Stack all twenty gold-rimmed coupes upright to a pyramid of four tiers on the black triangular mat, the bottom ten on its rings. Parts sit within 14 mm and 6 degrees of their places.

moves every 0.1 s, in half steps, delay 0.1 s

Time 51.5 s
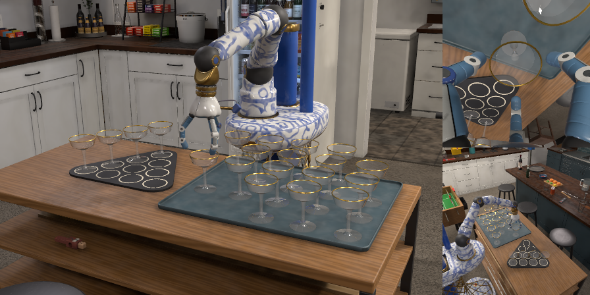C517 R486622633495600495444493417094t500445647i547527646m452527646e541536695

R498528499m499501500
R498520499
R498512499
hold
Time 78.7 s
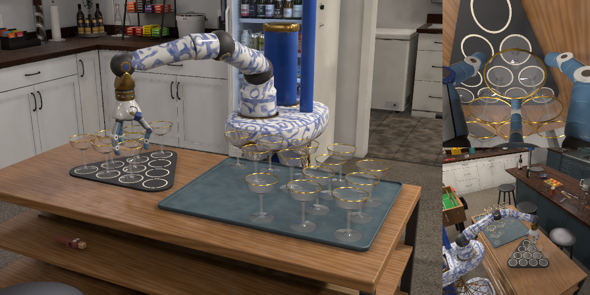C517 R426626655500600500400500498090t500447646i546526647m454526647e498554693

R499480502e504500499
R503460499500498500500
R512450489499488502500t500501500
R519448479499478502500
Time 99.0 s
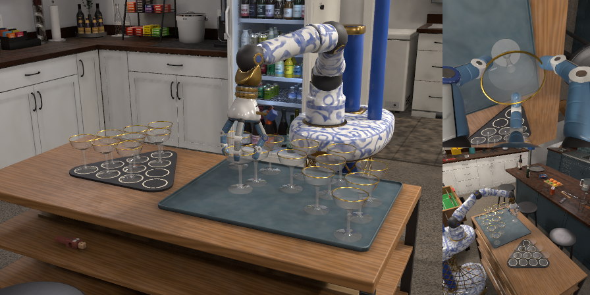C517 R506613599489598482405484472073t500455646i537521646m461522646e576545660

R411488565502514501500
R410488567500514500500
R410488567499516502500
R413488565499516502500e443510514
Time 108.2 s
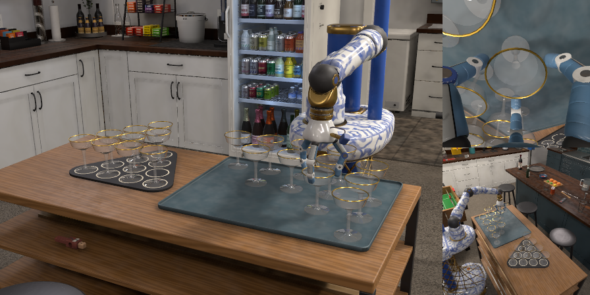C517 R563626592500600500400500498079t500453647i541524647m458524647e609549658

Rt500504499i492496499m508495499
Rt500509499i487493498m514492498
R500490500t500511498i486492497m515492497
R500474500t500510499
R489466507
R469474520
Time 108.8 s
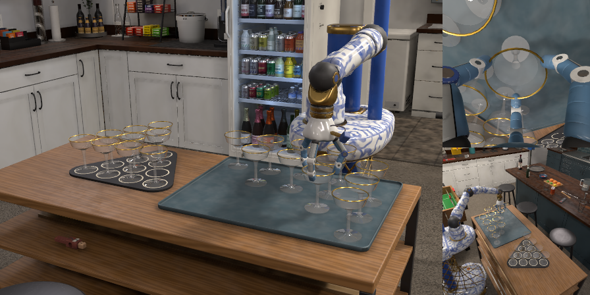C517 R563623592500600500400500498077t500454646i540523646m460523646e609547659

R445484535
R426486548e475484505
R415486558
R408488562
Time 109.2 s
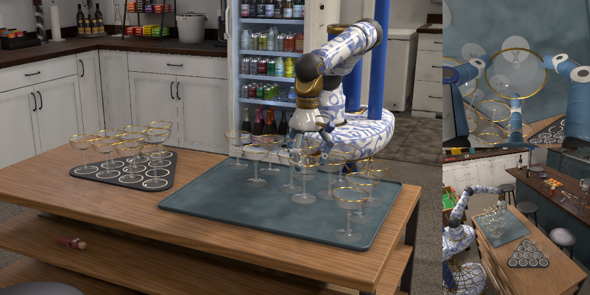C517 R550620601500600499400500498077t500454646i540523646m460523646e603543661

R405488563
R405488563503500499500e453490502
R408488562
R408488562
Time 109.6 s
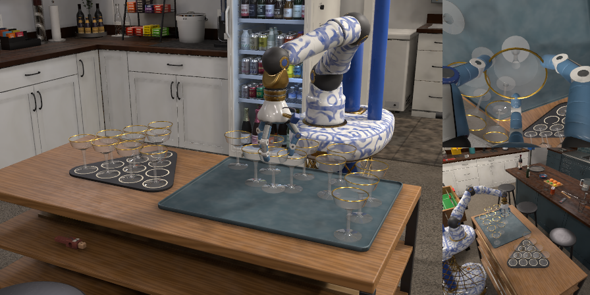C517 R530617614501600500400501498077t500454646i540523646m460523646e593539662

R405488563
R405488563
R408488562e441502507
R407488563e439508506
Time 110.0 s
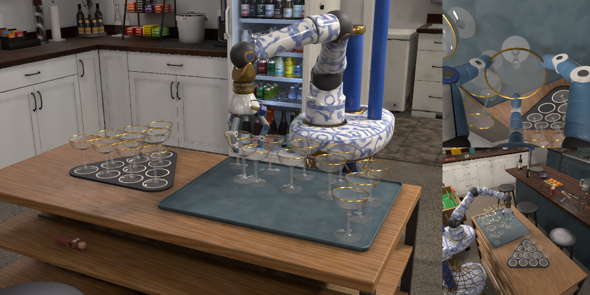C517 R509615627501600500400501498077t500454646i540523646m460523646e579538664

R408488562
R408488562
R407488563
R407488565
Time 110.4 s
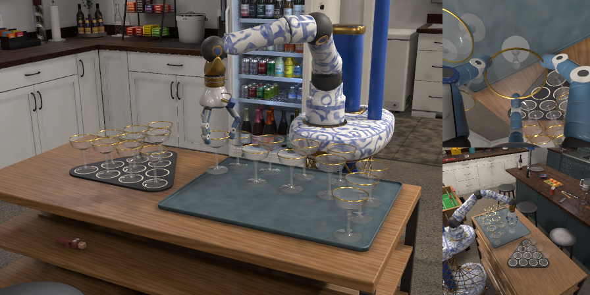C517 R489613641501600500400501498077t500454646i540523646m460523646e564540667

R408490566e426522523
R410492567m513492498
R411498565502500501500
R408506562
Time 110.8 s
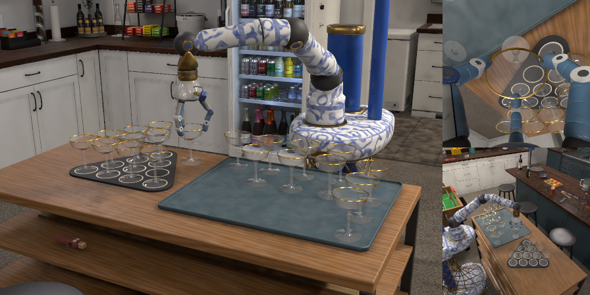C517 R470611655501600500400501497077t500454646i540523646m459523646e546546674

R410518554
R416532541
R431540527
R453540517
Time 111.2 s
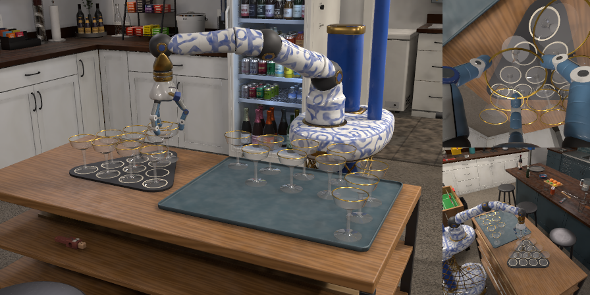C517 R451616666501600501400501498077t500454646i540523646m459523646e528558684

R477528507
hold
R499500497
hold
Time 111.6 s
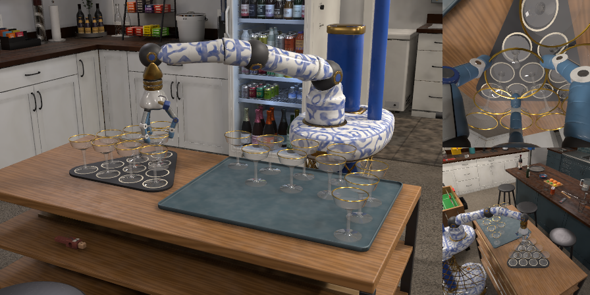C517 R446621667501600500400501498077t500454646i540523646m459523646e525561687

hold
R500502500
R498506499
R497508501
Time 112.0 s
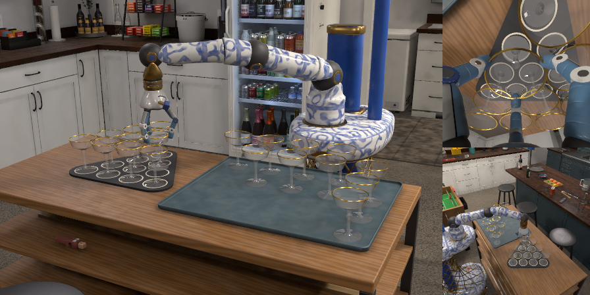C517 R446621667500600500400500498077t500454646i540523646m459523646e525562687

R497510501
R499510502
R500510500
R500510500
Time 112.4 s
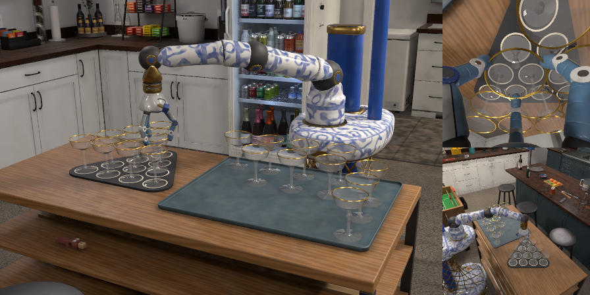C517 R446623667500600500400500498077t500454646i540523646m459523646e525563686

R500510500
R500508500
R500506500
hold
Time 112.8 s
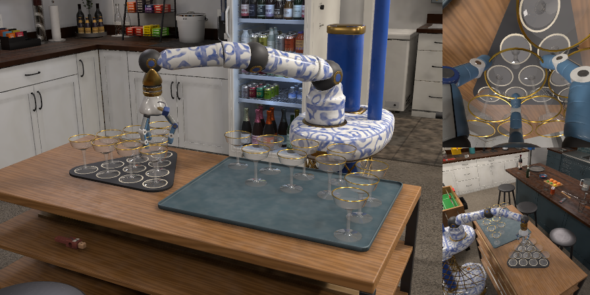C517 R446626667500600500400500498077t500454646i540523646m459523646e525563686

hold
Ri488494498m513493498
Rt500504499i494497499m506497499
Rt500499500i500500501m500500501
Ri501500500m499500500
Rt500499500i501501500m499501500
Rt500498500i502501500m499501500
Rt500497500i503502500m498502500
Rt500495500i504503500m496503500
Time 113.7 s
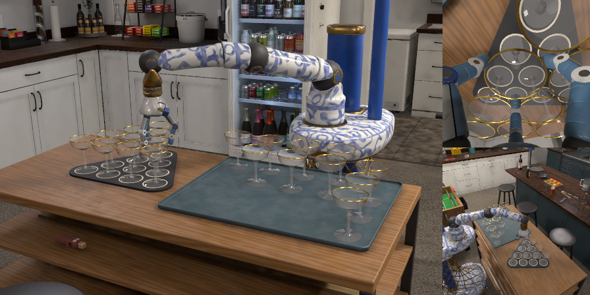C517 R446626667500600500400500498082t500451646i542524647m457524647e525563686

Rm497502500
Rt500498500i503502500m499501500
Ri502502500
R500488500i502502500
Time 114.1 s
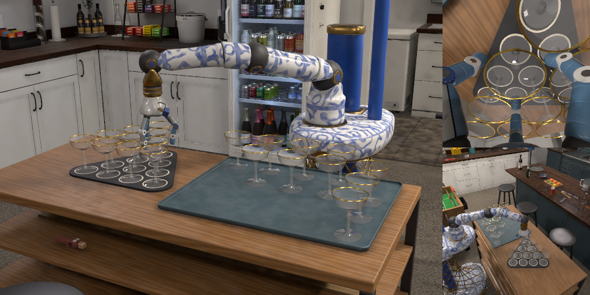C517 R446626667500600500400500498090t500447646i545526647m454526647e525563686

R500472500
R508466496
R519472485499498502500i499500500
R539478468497496501500e546466458
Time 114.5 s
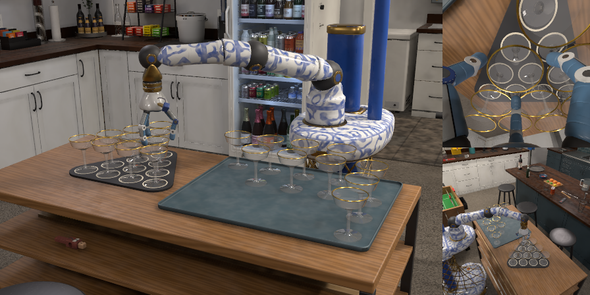C517 R446621667500600500400500497091t500447646i547527647m454526647e527559685

R559484451497494501500i499499500
R573486439497494503500
R582486431495494503500
R585486428495492503500
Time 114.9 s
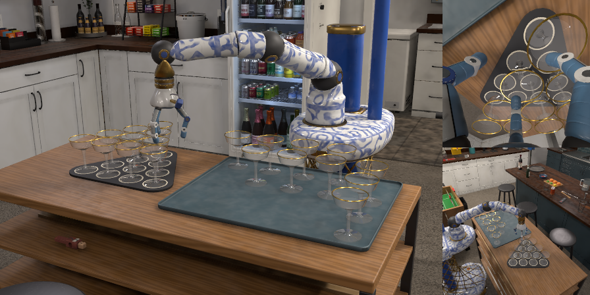C517 R460617655498600497400498493090t500447646i546527647m454526647e543549674

R586488426497492503500e583466463
R588490427497492503500e581472467
R588488427495492503500e577474475
R585488428495492503500e572476483
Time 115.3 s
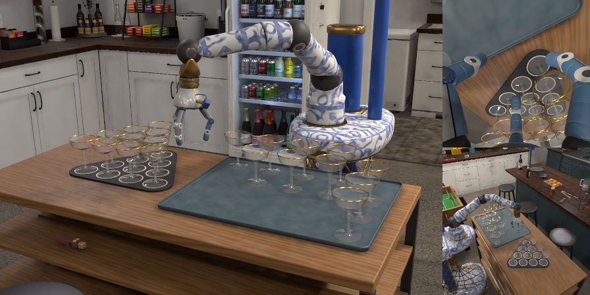C517 R478615639495600494401494487090t500447646i546527647m454526647e561542667

R585490428495492503500e569480486
R585488428495492503500e566482489
R587488428495492503500e564488488
R587488428495492503500
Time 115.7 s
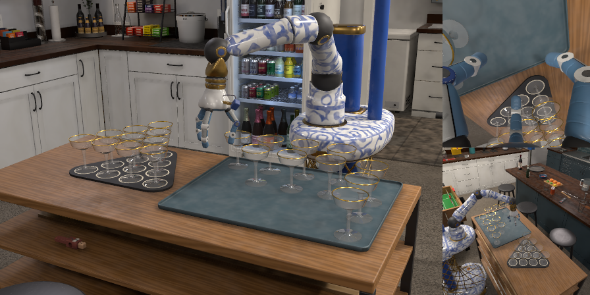C517 R497613623493599489402491482090t500447646i546527647m454526647e576538664

R586490426495492503500
R586490426495492503500
R586490426495492503500
R585490428495492503500e548506494
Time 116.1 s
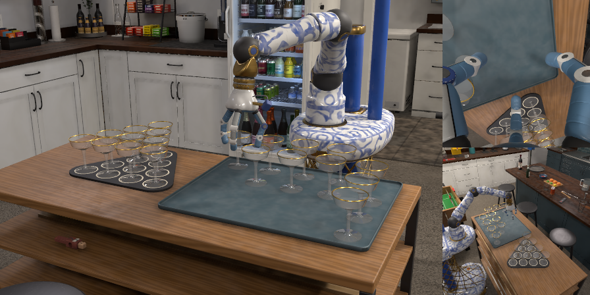C517 R515611607491599486404488477090t500447646i546527647m454526647e588537663

R585490428495490503500e545510491
R585490428495490503500e542512492
R586490426495492503500
R586490426495492503500
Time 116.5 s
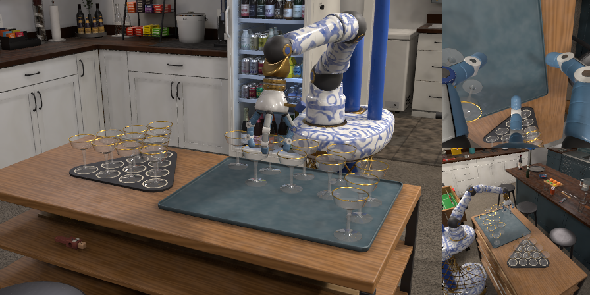C517 R534608592490598482406485471090t500447646i546527647m454526647e597540661

R586490426495492503500
R584492425493492502500
R584494423492492504500
R584500423494492505500
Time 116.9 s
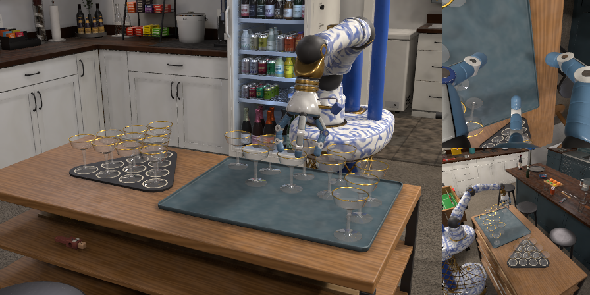C517 R552606575489597478408482466090t500447646i546527647m454526647e602545659

R582506425494490505500e506552475
R576522429493490502500
R571538438493492502500
R553542456494494500500
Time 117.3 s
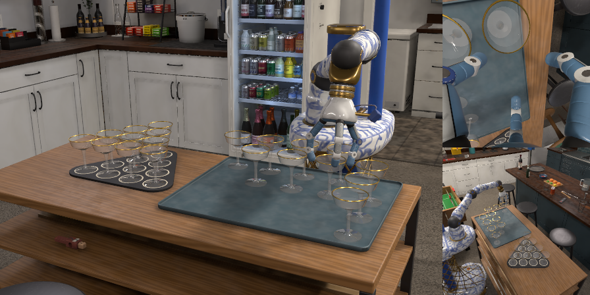C517 R569609560487596474411478461090t500447646i546527647m454526647e602557653

R534540473496496501500
R514528488497496501500
R504512495
hold
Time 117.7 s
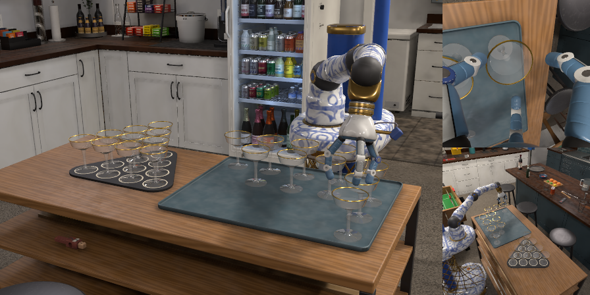C517 R576617555487595472412476459090t500447646i546527647m454526647e602562651

hold
R496506499t500497500i503502500m497502500
R496512499t500496500i504502500m496503500
R496518501t500496500
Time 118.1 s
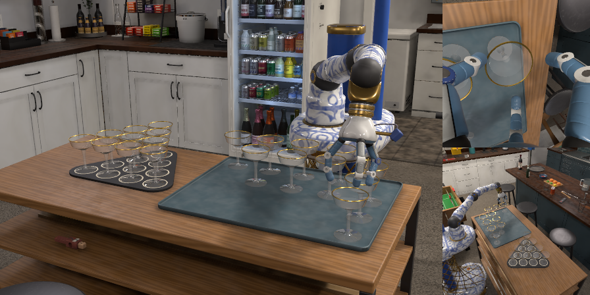C517 R576618554487595472412476459093t500445646i547527647m453527647e602562651

R498522499
R499538497
R497550495
R498542493
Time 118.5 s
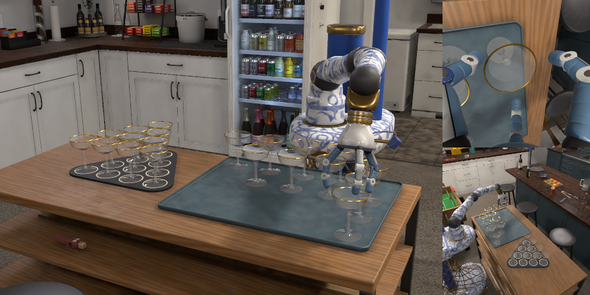C517 R575624554487595472412476459099t500443646i550528647m450529647e603565651

R499526496
R499510497
R500502500
R500500500
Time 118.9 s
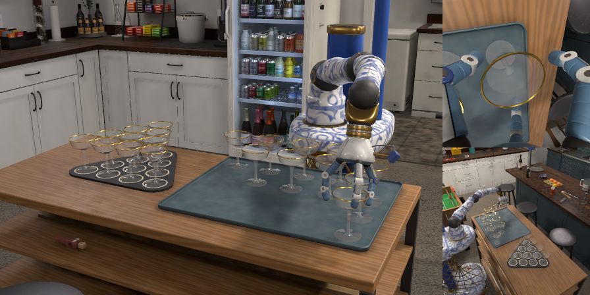C517 R575629553487595472412476459099t500443646i550528647m450529647e602567650

hold
Rt500504500i497499500m502499500
Rt500510500i493496500m507496500
Rt500513500i490494500m510494500
Rt500509500i490494500m510494500
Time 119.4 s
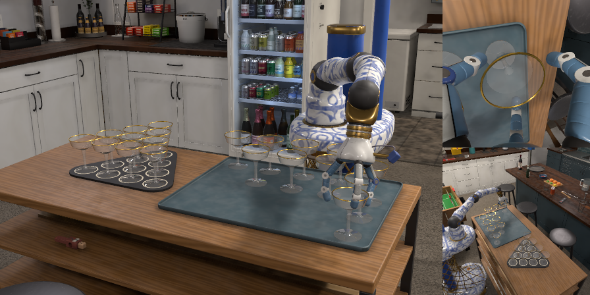C517 R575629553487595472412476459084t500452646i544525647m456525647e602567650

Rt500505500i494497500
Ri496498500
Rt500507499i492495499m508495499
Rt500511498i487492497m513492497
R500496500t500510498
